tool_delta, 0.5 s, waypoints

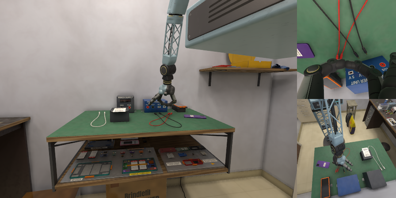R 135 177 1008, 1 95 31, -96 -7 26, 0, tips 0 -13 158, 30 123 158, 0 4 157, -30 123 158. Camera 1076, 0 12 99, 100 -1 0

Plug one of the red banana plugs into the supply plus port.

R502492512500500501507t500495499i500502498m500512503r500501499
